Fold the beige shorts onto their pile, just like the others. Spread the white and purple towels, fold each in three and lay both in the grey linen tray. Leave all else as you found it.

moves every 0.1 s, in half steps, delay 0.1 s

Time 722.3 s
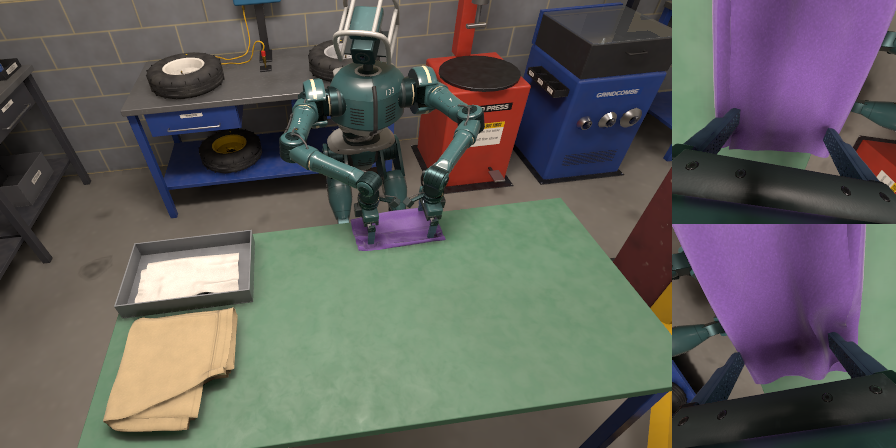C543 R511747509497599514513515402109e452687546 L561747513498599515487485598109e602682568

R499506513 L499506511
R498506512 L499506511
R496506511 L499508511
R497506510 L500508509
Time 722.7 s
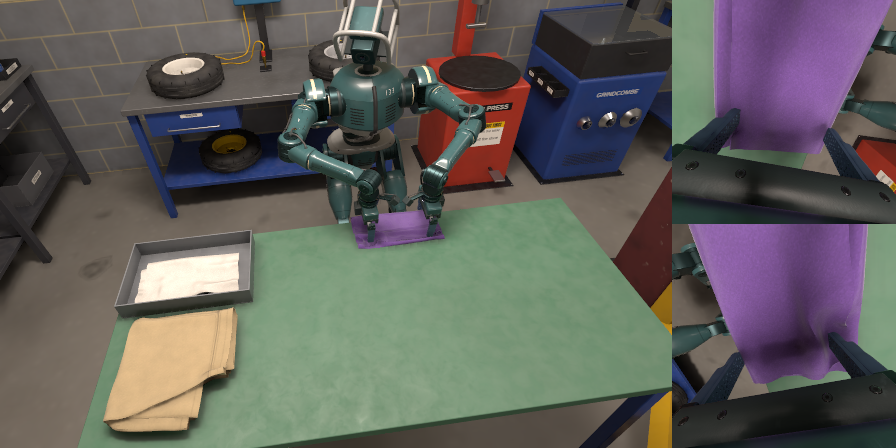C543 R510747512497599514513515402109e450687546 L561747515498599515487485598109e603682568

hold
hold
hold
R499486502504500502497 L501486503
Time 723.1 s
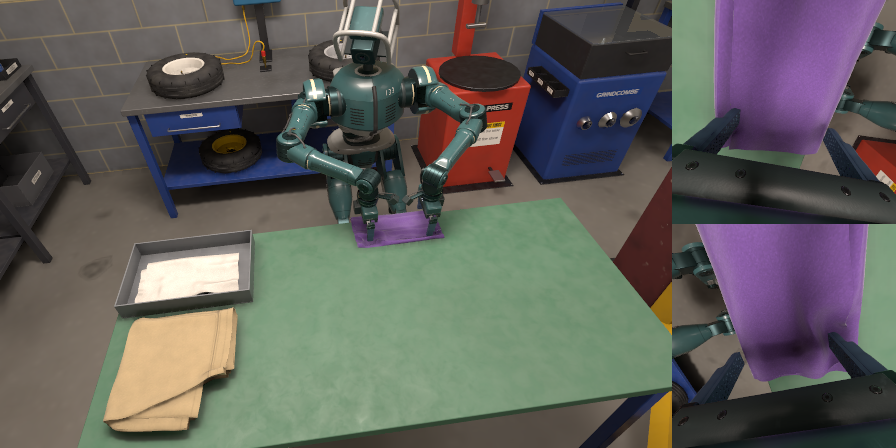C543 R510747512497599515513515402109e450687547 L561747516497599515487485598109e604682569

R499466502 L501466503503500499495
R502458501496500498497 L500458500498500499500
R501462498490500497494 L498462499494500499492
R500468496485500498500 L499468497485500498500
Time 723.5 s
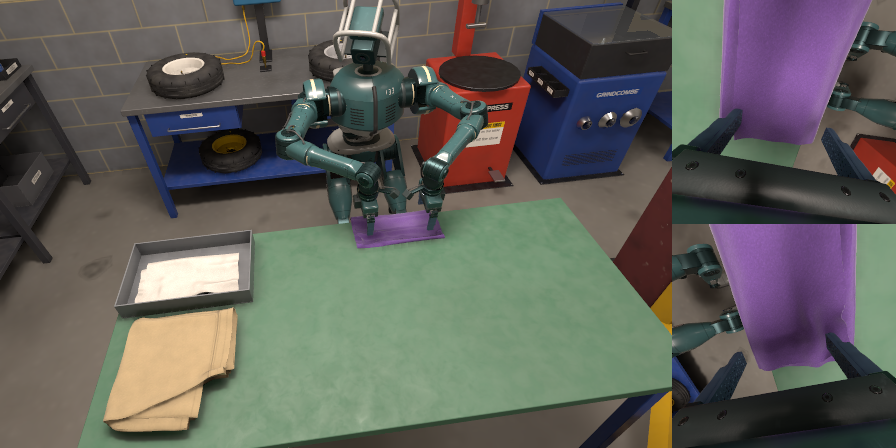C543 R510741513497599515513515402103e449684547 L561741516498599515487485598104e604679569

R500470496480502498497 L501472498479500497497
R501472498477502496500 L500472500477500496500
R501472498475500495497 L499474502477500496497
R500474500474500497500 L498474504474500497500
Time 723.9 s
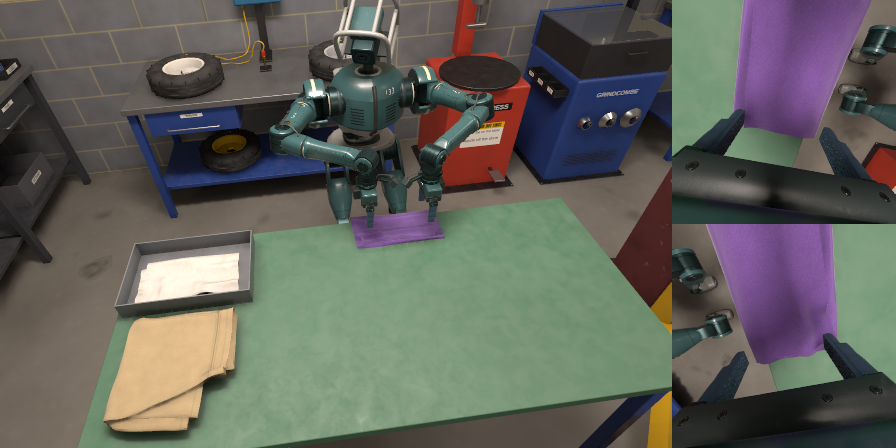C543 R510735512499600500512500401097e445680548 L561735516500600501487499599098e609673572

R499476502472500496496 L500476504472500496496
R500478504472500496500 L501476507472500496500
R498476504472500496496 L500478509470500497496
R500476504471500495500 L499478511470500497500
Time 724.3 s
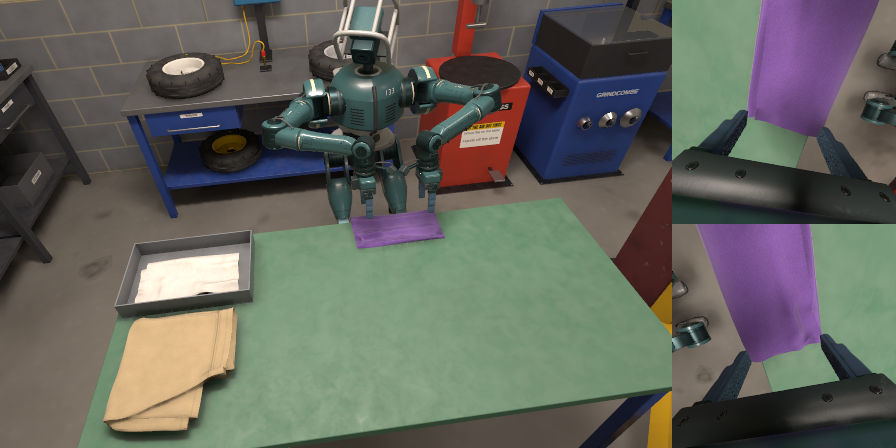C543 R510729512502597477512477403086e439676550 L561729517503597478487522597087e615668577

R500478504471500495496 L499478511471500495496
R500478504468500496500 L499476511469500494500
R499476506468500496497 L499476511468502496496
R499472506468500496500 L499472511468502496500e513480521
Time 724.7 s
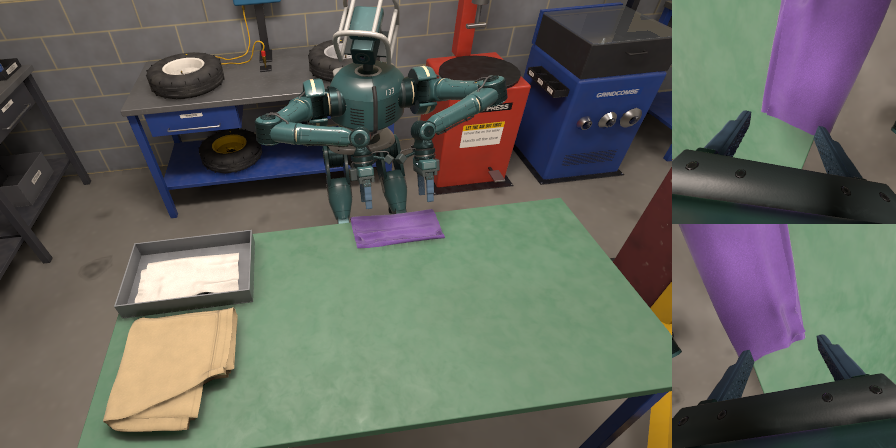C543 R510724513506589455511454412079e434673553 L561724519506589455489545589079e620663582

R499472506468502496497e488484509 L499472511468500496500e507476520
R499470506468502496500 L500470509468500496500
R499470506468500496497 L498470508468500496495
R499470506468500496500 L498470508468500496500
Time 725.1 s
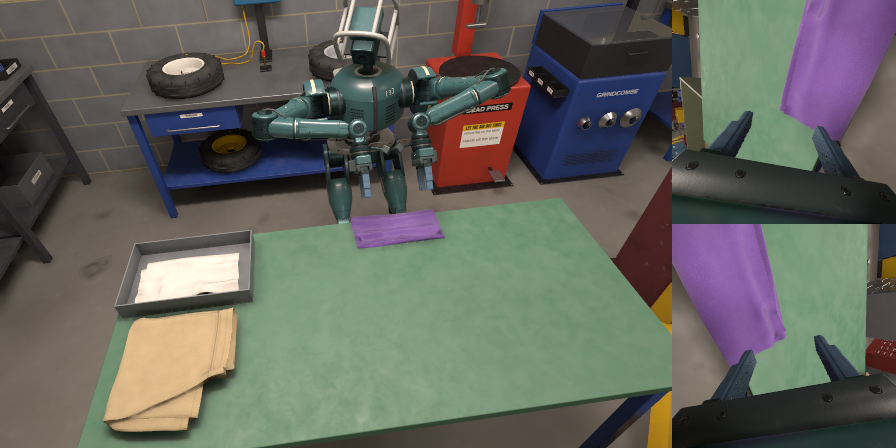C543 R510717515508575434509434426073e431670555 L560717522509575435491566575074e622659586

R499470506470500497500 L500470509468500496500
R498470508470500497500 L500468509468500496500
R500470509468500496495 L500470509468500496495
R500470509469500494500 L498472508470500497500
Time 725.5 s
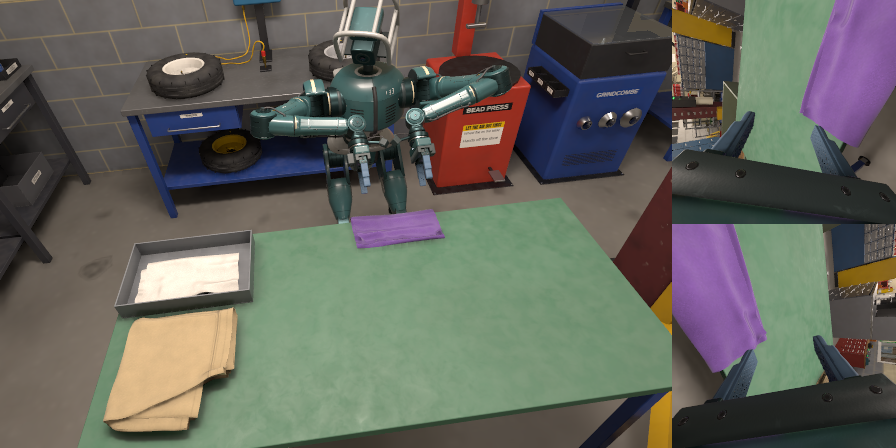C543 R510710517510557418507418444069e430669556 L560710523511557418493582557069e623658588

R499472511471500495500 L497472510470500497500
R497474510471502498500 L497472510472500496500e490492497
R499474511471502498496 L497472510472500496496
R499474511474500497500 L500474509472500496500
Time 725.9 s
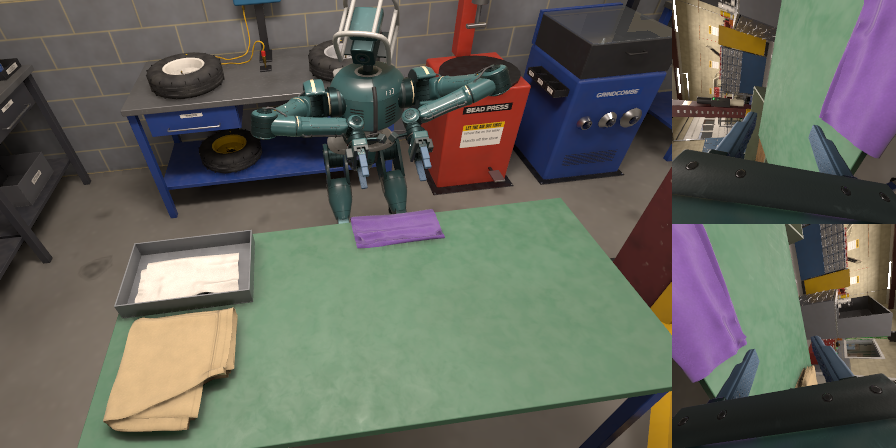C543 R509705518511539409505408461068e430669556 L560705525511540409496592539069e623657587

R499476511475500495500e508492498 L499478511474500497500
R499478511477500496500e513490498 L497478510476500498500
R499478511476500498497e513484498 L500478509479500497497
R500482509479500497500e521472500 L500480509479500497500
